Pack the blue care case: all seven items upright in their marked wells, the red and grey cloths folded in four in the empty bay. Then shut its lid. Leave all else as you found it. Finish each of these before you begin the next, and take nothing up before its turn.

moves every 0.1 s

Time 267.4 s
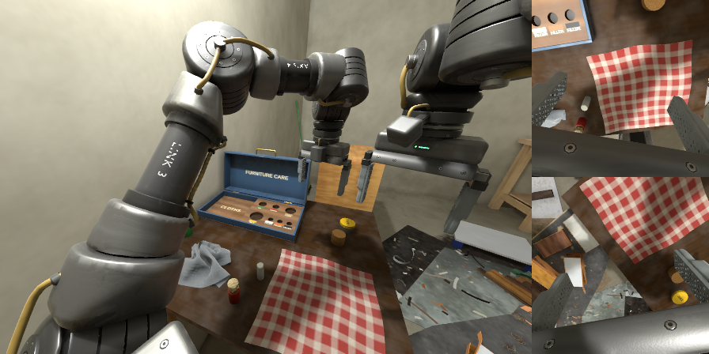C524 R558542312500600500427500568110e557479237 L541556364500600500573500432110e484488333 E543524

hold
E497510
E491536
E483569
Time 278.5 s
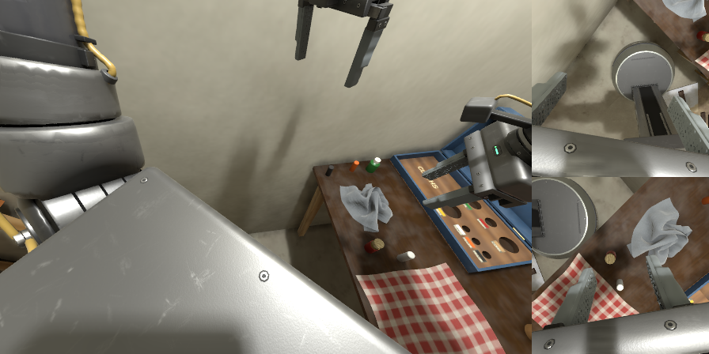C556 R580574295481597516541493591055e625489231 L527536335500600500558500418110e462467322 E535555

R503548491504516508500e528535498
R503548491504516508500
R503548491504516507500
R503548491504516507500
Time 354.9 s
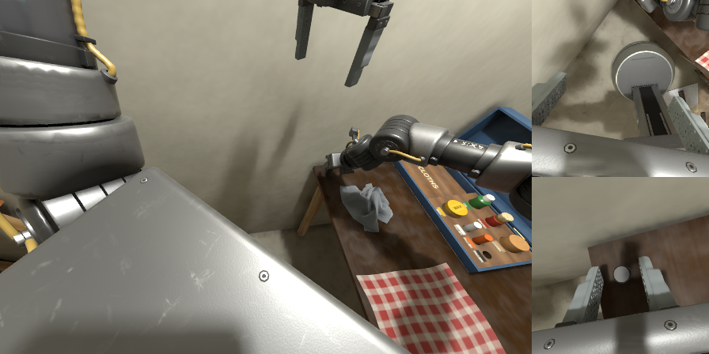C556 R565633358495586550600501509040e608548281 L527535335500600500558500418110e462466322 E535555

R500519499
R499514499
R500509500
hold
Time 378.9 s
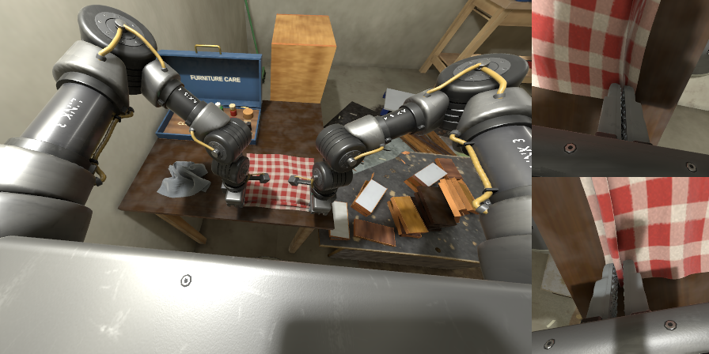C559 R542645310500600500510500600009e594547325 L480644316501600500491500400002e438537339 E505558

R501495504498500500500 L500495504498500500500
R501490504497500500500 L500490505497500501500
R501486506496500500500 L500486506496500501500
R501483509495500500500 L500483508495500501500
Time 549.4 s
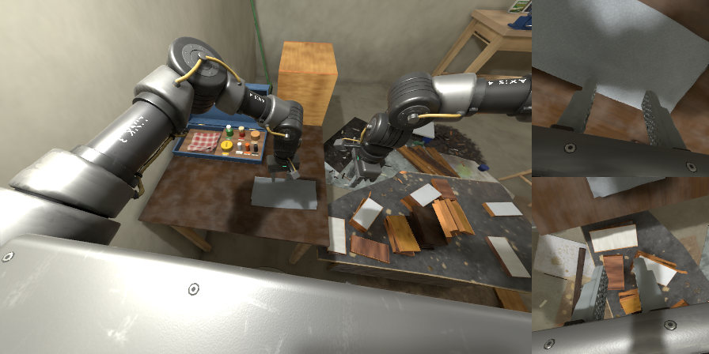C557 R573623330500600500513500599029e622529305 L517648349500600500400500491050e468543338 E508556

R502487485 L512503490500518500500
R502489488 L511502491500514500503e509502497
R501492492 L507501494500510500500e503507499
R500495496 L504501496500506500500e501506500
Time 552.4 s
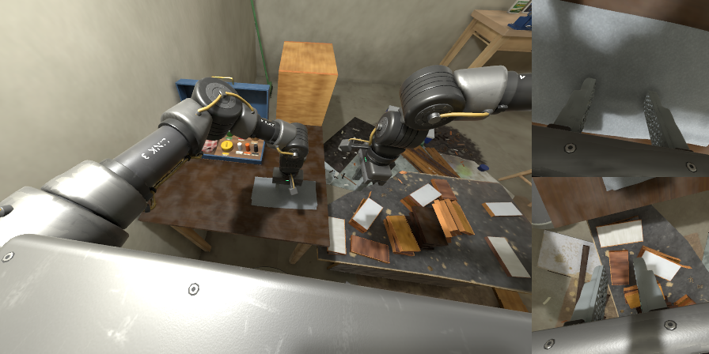C557 R574618325500600499513500599029e624525302 L522665345499600500401499512053e474558335 E508556

L500514500
L500509500
L500506499
L499503499500500500497
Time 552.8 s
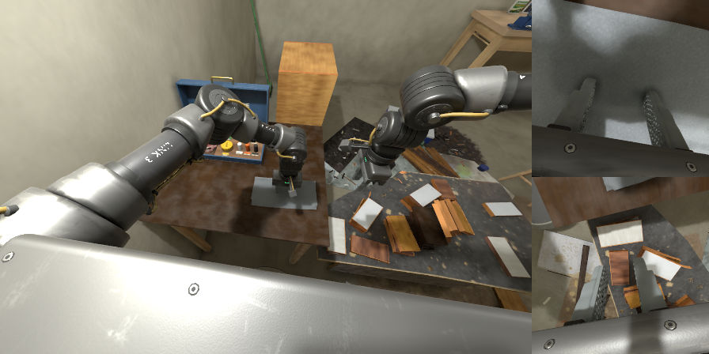C557 R574618325500600500513500599029e624525302 L522668346500600501401500512053e474561335 E508556

hold
hold
hold
hold
hold
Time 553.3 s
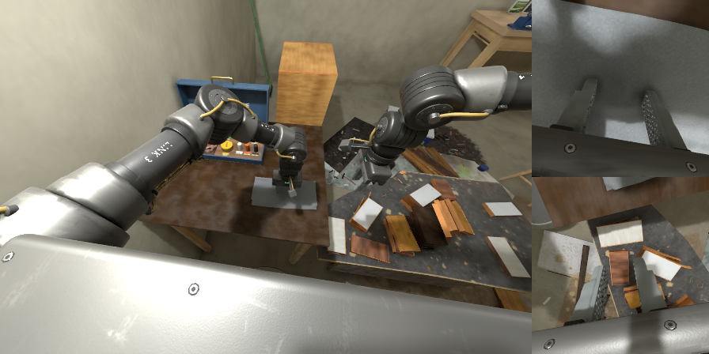C557 R573618325500600500513500599029e624525302 L522668346500600500401500512050e474561335 E508556

L499503500500500500496
hold
hold
hold
L499503500500500501495
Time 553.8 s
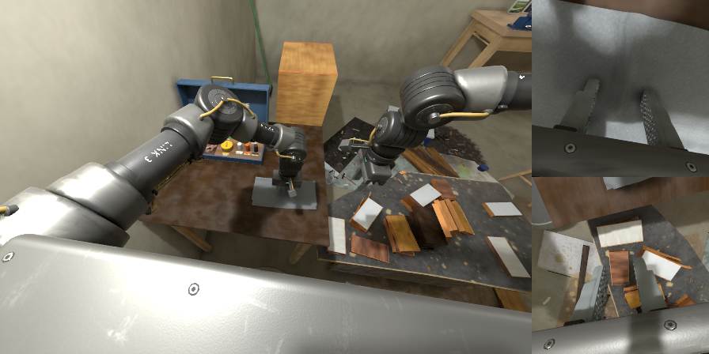C557 R573618325500600500513500599029e624525302 L522668346500600501401500512046e474561335 E508556

hold
hold
hold
L499503499500500500494
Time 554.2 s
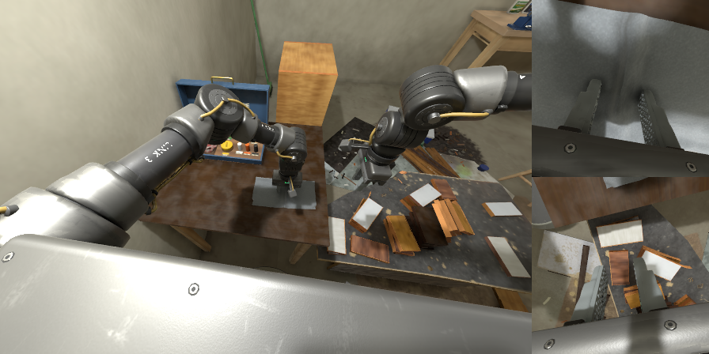C557 R573618325500600500513500599029e624525302 L522668346500600501401500512036e474561335 E508556

hold
hold
L499503500
L499503500499500500495
hold
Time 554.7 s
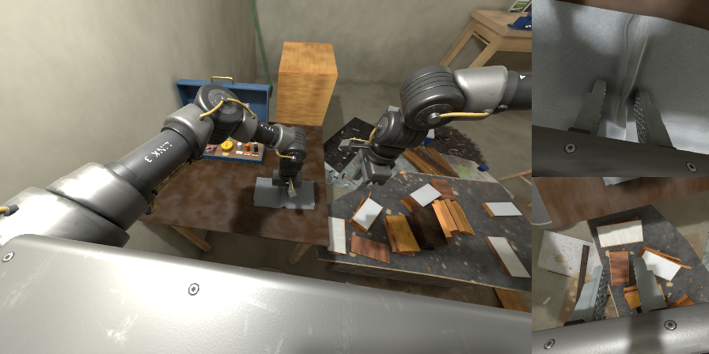C557 R573618325500600500513500599029e624525302 L522668346500600500401500512031e474561335 E508556

hold
hold
L499503500500500501495
hold
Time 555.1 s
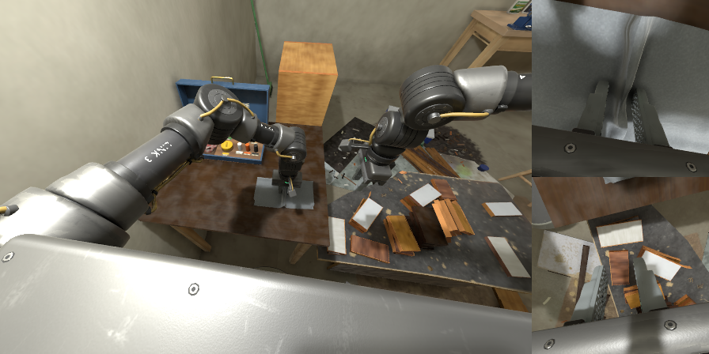C557 R574618325500600500513500599029e624525302 L522668346500600500401500512027e474562335 E508556

hold
L499503499500500500500
L499503499500500500494
hold
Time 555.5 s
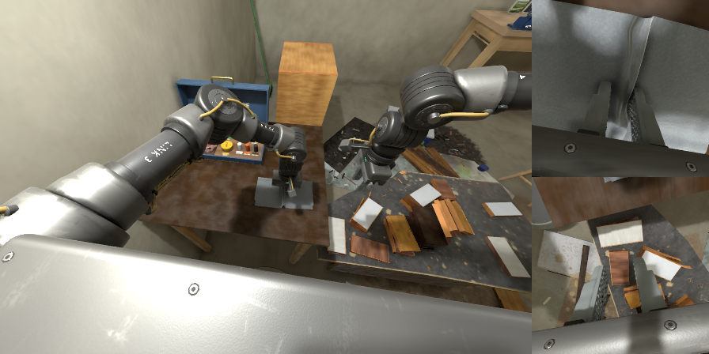C557 R573618325500600500513500599029e624525302 L522668345500600500401500512021e474561335 E508556

L499503500
hold
L499503500500500500495
hold
L498503500500500500494
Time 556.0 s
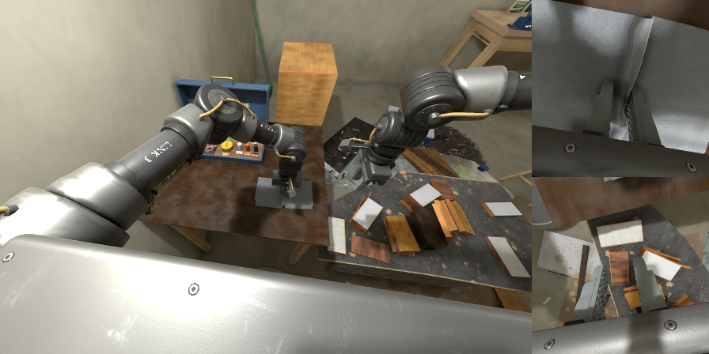C557 R573618325500600500513500599029e624525302 L522668346500600500401500512017e473561335 E508556

hold
L498503500500500501494
L498503500500500501494
hold
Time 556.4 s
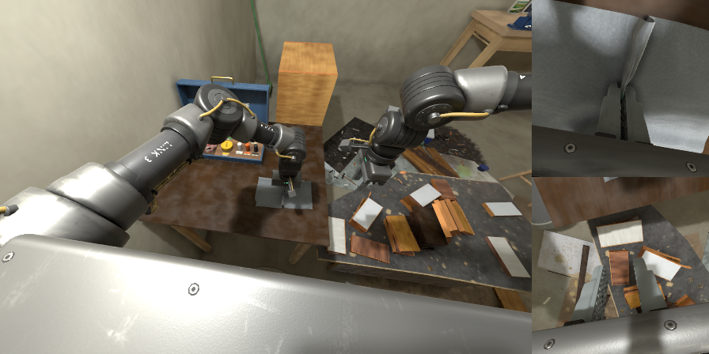C557 R573618325500600500513500599029e624525302 L522668346500600501401500512003e474561335 E508556

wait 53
L499500500
L499497500
L499492500
L499485500
L499478500
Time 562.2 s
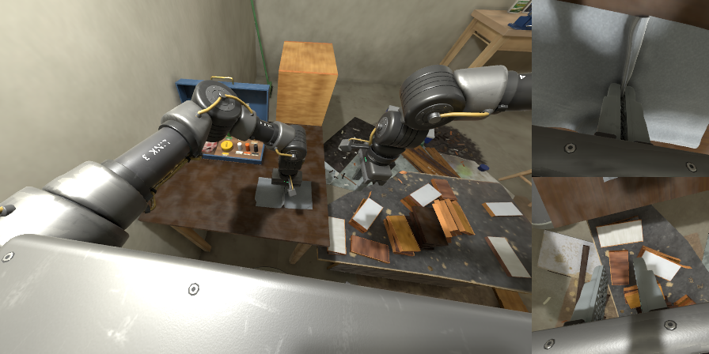C557 R573618325500600499513501599029e624525302 L521665345499600501401499512003e473559335 E508556

L500472500
L500470499
L500471500
L499471500
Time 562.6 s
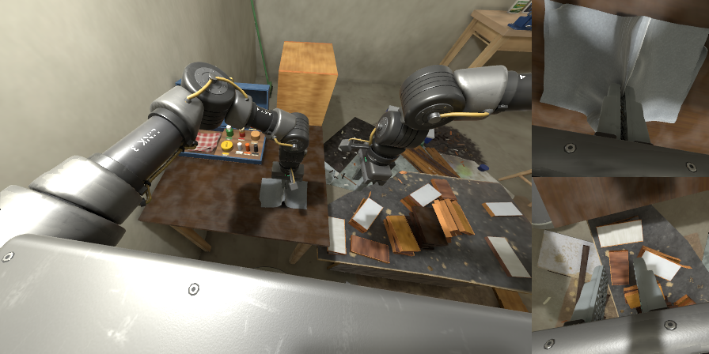C557 R573618325500600499513501599029e624525302 L521654345500600501401499512003e471551337 E508556

L499470500
L498470500
L497471501
L496472501e492476501
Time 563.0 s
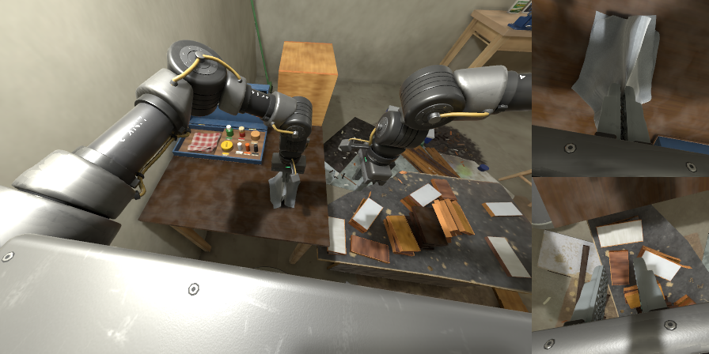C557 R573618325500600499513500599029e624525302 L521642345499600501401499512003e468543338 E508556

L495471502500501500500e492475500
L494471501e491477500
L494472501e490479500
L494476501499501500500e493481499
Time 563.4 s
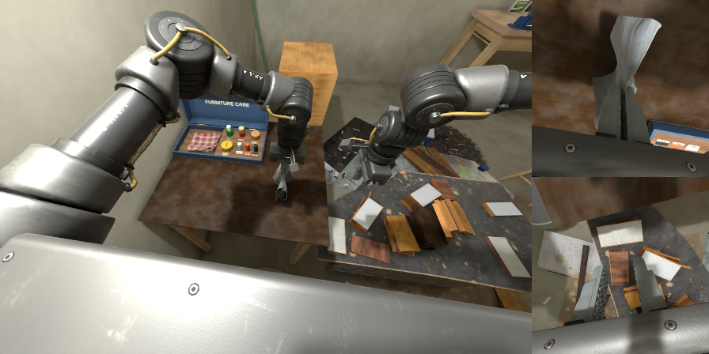C557 R573618325500600499513500599029e624525302 L519630346500600501401500513003e464533338 E508556

L495481502e494486499
L497487501
L498492501
L499496500
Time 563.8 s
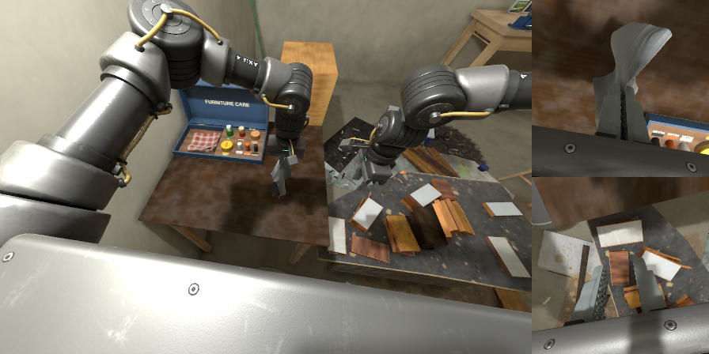C557 R573618325500600499513501599029e624525302 L517625346500600500401500514003e462529338 E508556

hold
hold
hold
hold
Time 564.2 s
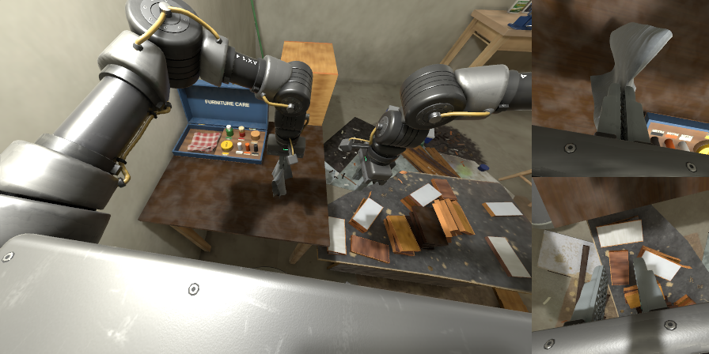C557 R573618325500600500513500599029e624525302 L517624346500600500401500514003e462529338 E508556

hold
L500500500
hold
hold
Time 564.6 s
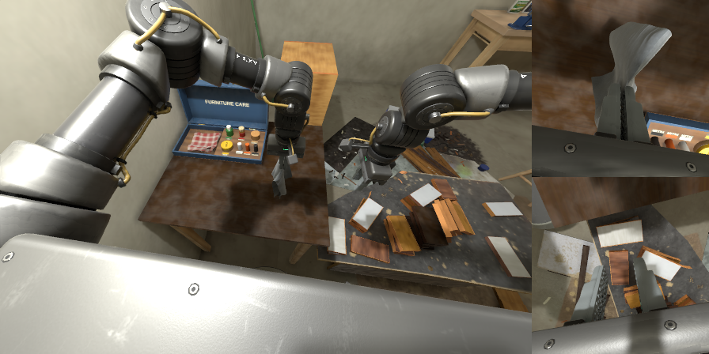C557 R573618325500600499513500599029e624525302 L517624347500600500401500514003e462529338 E508556

L498500500 B500500499
B500500497
R502500499 L498500500500499500500 B500500495
R503500498500501500500 L498500500 B500500493
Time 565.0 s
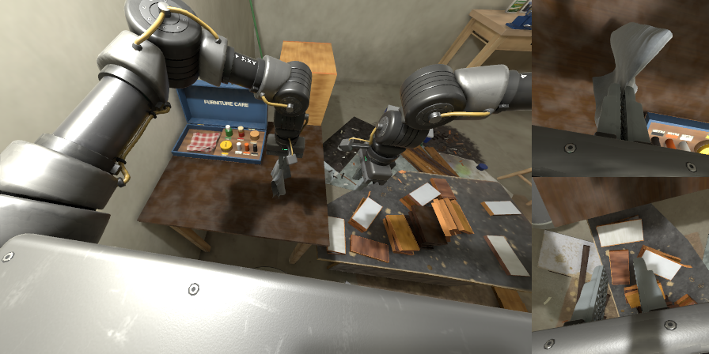C557 R574618325500600499513501599029e625525302 L517624347500600500401500513003e462529338 E508556

R504500497 L496500500500499500500 B500500492
R503500497500501500500 L494499501500499500500 B500500490
R503500498 L492499501500498500500 B500500489
R503499498500501500500 L491500501500498500500 B500500487
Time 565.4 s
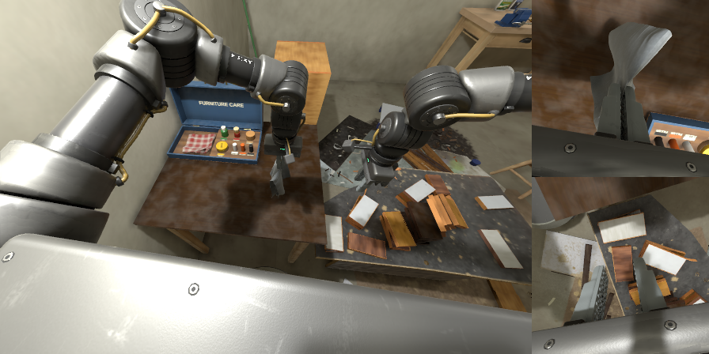C557 R575618324500600499515501599029e626525301 L514624347500600500401500511003e460529338 E508556

R503499498 L490500501500498500500 B500500486
R503500497500501500500 L489500501500497500500 B500500484
R503500497 L487500501500497500500 B500500483
R502500497500501500500 L485500501500497500500 B500500482
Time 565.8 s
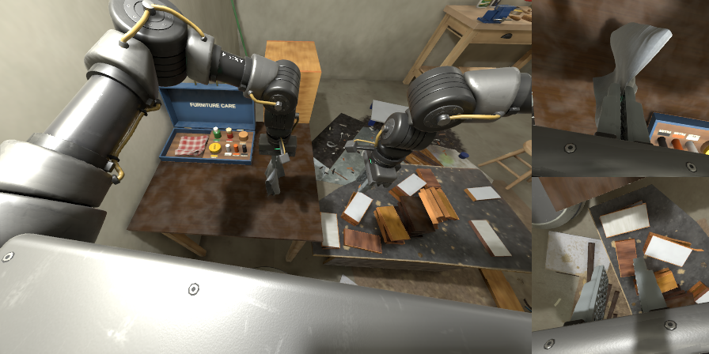C557 R576618323500600499516501599029e627525300 L510624347500600500400500508003e455529339 E508556

R502500498 L483500501500496500500 B500500480
R502500499 L482499500500496500500 B500500479
R502500499500501500500 L482499500500496500500 B500500479
L481500500500496500500 B500500478
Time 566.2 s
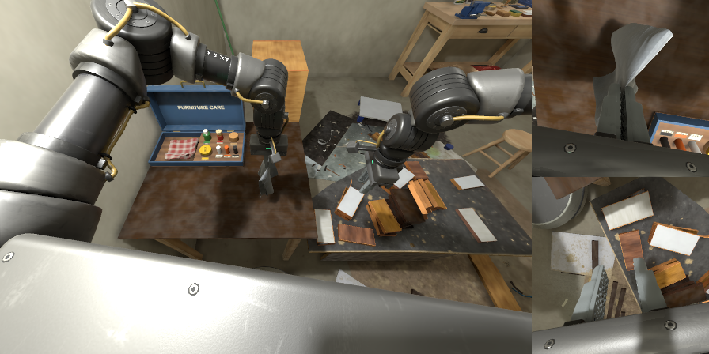C557 R577618322500600499517501599029e628525299 L503624348500600500400500503003e448528340 E508556

R501500499 L480500500500495501500 B500500477
R501500498 L478500500500495501500 B500500476
L478500499500495500500 B500500476
R501499499 L477500499500495500500 B500500476
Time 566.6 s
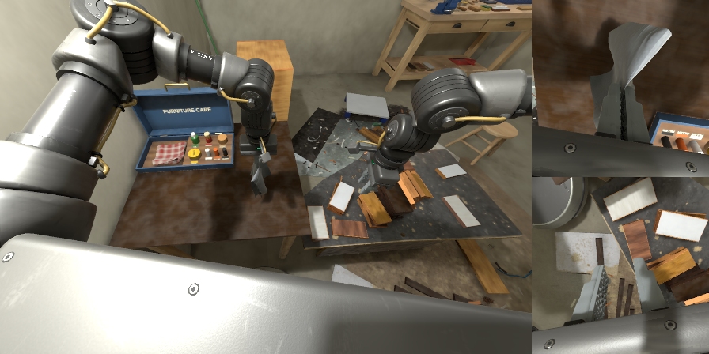C557 R577618322500600499517501599029e628525299 L495624348499600500400499496003e441528341 E508556

L477500498500495500500e479495499 B500500476
L476500498500495500500e478497499 B500500476
R501500499 L477499497500495500500e477499499 B500500475
L477500497500494500500e478499498 B500500475
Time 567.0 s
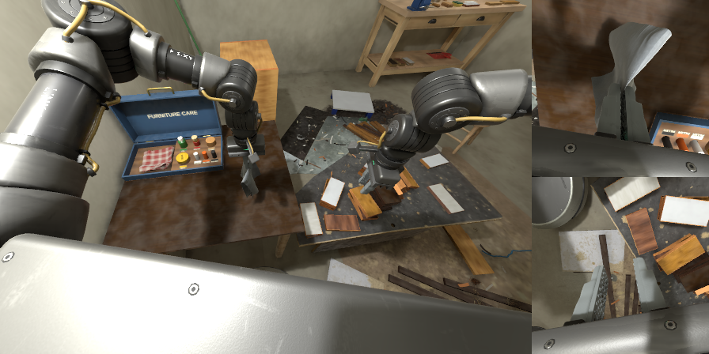C557 R578618322500600500517500599029e629525298 L486624347500600500401500489003e432528340 E508556

L477500497500495500500e479498497 B500500476
R499500501 L476500496500495500500 B500500477
L476500496500495500500 B500500477
R498500501 L477500496500494500500 B500500478
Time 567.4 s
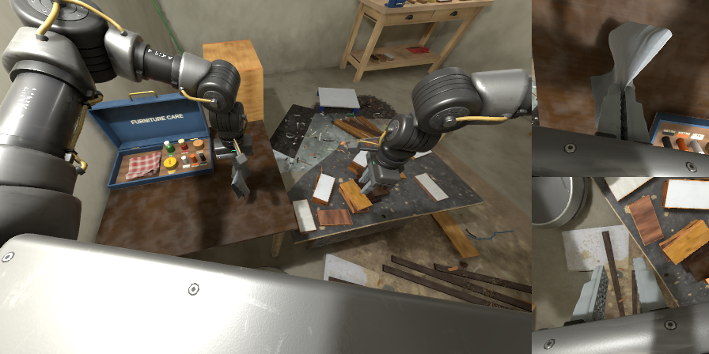C557 R578618322500600499517501599029e628525298 L477624345500600501402500482003e423527339 E508556

L478500495499495500500 B500500479
R499500501 L480499495499495500500 B500500480
R498500501 L481499495500496500500 B500500481
L481500495500495501500 B500500482
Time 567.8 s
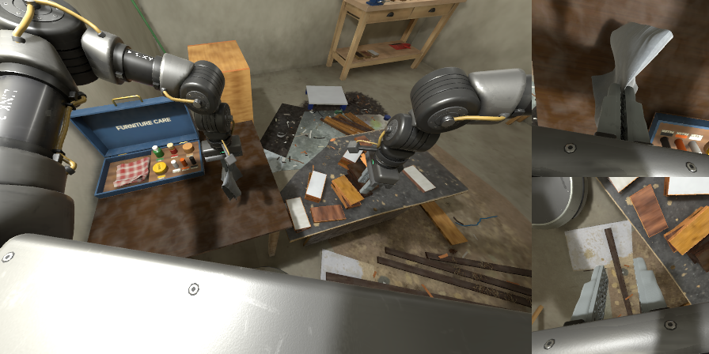C557 R577618322500600499517501599029e628525299 L468624344500600500403500475003e414527337 E508556

R498500501500499499500 L481500495500496501500 B500500483
R498499501 L483500495500496500500 B500500485
R498500502 L484500495500496500500 B500500486
R497500502 L485500495500496500500 B500500487
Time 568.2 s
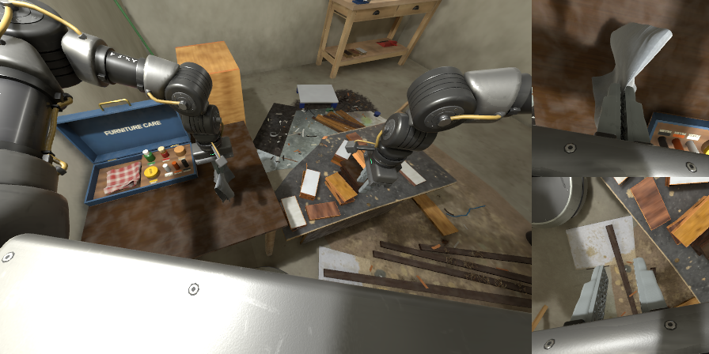C557 R576618323501600499516500599029e627525300 L462624342500600500405500469003e408528335 E508556

R497500502500499500500 L487500495500497500500 B500500489
R497500501 L488500496500497500500 B500500491
R497500501 L489500496 B500500492
R497500502500499500500 L491500496500498500500 B500500494
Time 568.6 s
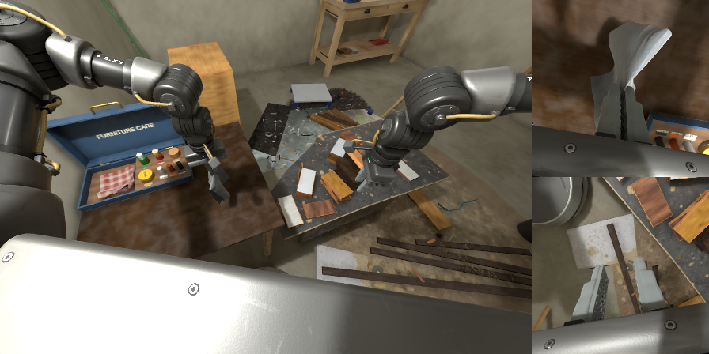C557 R575618324501600499516500599029e626525301 L457624340499600500406500466003e403528334 E508556

R497499502 L493500497500498500500 B500500495
R497500502 L494500498
R497500502500499500500 L495500498500499500500
R497500502 L496500498
